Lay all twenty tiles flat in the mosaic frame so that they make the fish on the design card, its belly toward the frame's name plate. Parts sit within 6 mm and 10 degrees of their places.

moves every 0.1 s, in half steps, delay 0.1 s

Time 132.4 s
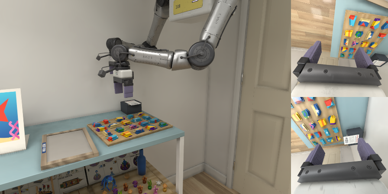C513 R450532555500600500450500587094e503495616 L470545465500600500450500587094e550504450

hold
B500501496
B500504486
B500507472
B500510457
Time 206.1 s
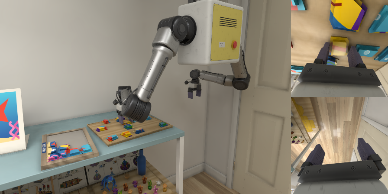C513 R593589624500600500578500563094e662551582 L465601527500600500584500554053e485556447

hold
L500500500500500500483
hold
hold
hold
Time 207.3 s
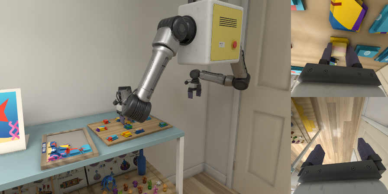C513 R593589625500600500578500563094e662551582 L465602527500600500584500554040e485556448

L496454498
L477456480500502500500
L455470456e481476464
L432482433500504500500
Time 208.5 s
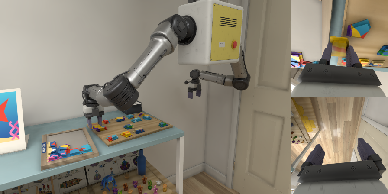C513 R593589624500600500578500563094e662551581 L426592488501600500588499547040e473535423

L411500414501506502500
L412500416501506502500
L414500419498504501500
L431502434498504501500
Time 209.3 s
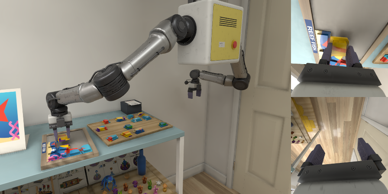C513 R593589624500600500578500563094e662551581 L398594461500600500591500541040e465524421

L501510502
L500506500
hold
hold
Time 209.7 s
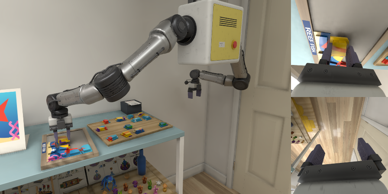C513 R593589625500600500578500563094e662551582 L398596461500600500591500541040e465526422

hold
L501502502
L503508500
L502510499
L500510500
L500510500
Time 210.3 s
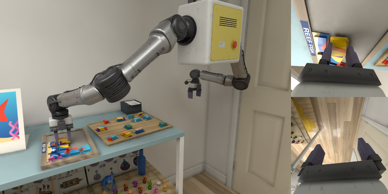C513 R593589625500600500578500563094e662551582 L398597461500600500591500541040e466526422

L500510500
L499508498
L498508497
L498506494
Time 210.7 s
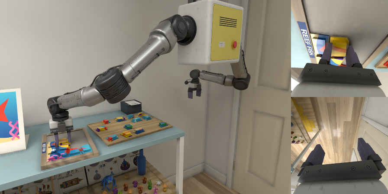C513 R593589625500600500578500563094e662551582 L398599461500600500591500541040e466527423

L498504494
hold
hold
hold
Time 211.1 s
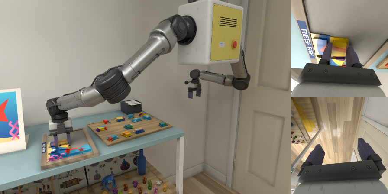C513 R593589624500600500578500563094e662551581 L398601460500600500591500542040e466528423

L500500500500500500510
L500500500500500500504
hold
hold
hold
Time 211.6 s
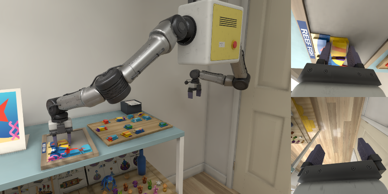C513 R593589625500600500578500563094e662551582 L398601460500600500591500542050e466528423

hold
hold
hold
L501476502
L504456505500496500500
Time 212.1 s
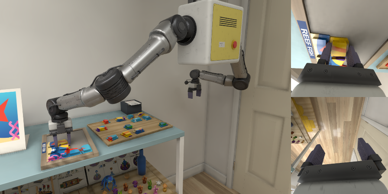C513 R593589625500600500578500563094e662551582 L398600460500600500591500542044e466528423

L516460521500478500500
L532480543500454500506
L552492566502432499500
L562496579502420499500
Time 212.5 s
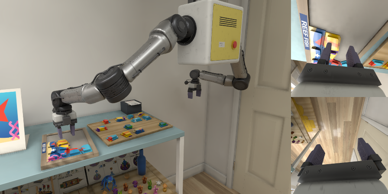C513 R593589624500600500578500563094e662551581 L402593466499600500579501562044e467526420

L562498583500414500500e532562533
L561500584500412500500e535568544
L564502585500412500500e538568551
L564502585500414500500
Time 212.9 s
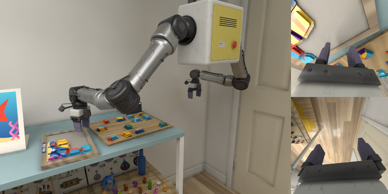C513 R593589625500600500578500563094e662551582 L416592485499600500526500597050e474539427

L562502583502412499500
L560502580502416499500
L549504566500432500500
L536506548500450500500
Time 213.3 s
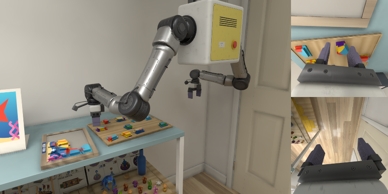C513 R593589625500600500578500563094e662551581 L427593500500600500471500596050e483553440

L518510524500472500500
L506516505
L500516497
L500512500
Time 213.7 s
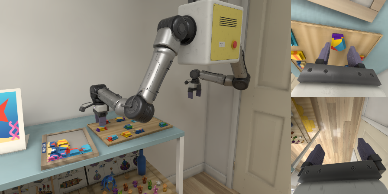C513 R593589625500600500578500563094e662551581 L432595507500600500449500586050e488558447

hold
hold
hold
L499512498
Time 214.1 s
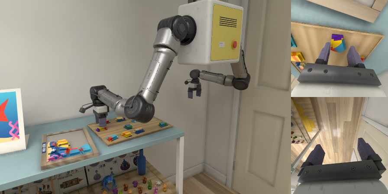C513 R593589625500600500578500563094e662551581 L432596507500600500449500586050e488558447

L500524500
L502526499
L502518499
L500510500
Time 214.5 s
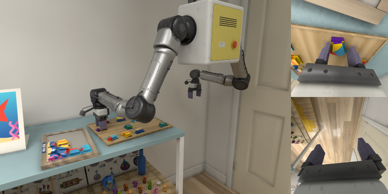C513 R593589625500600500578500563094e662551581 L432600507500600500449500586050e489558448

hold
hold
L500498500500500500483
hold
hold
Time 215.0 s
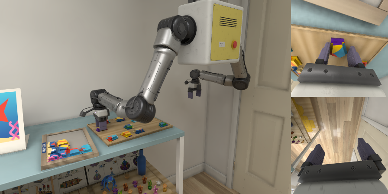C513 R593589625500600500578500563094e662551581 L432601507500600500449500586050e489558448

hold
hold
hold
hold
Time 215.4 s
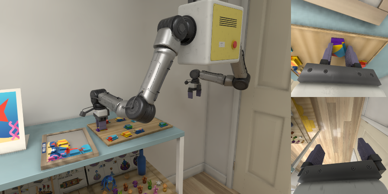C513 R593589625500600500578500563094e662551581 L432601507500600500449500586036e489558448

hold
L500500500500500500496
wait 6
L500476500
L499454496500504500500
L491454474500524500500
L482470449499548498500
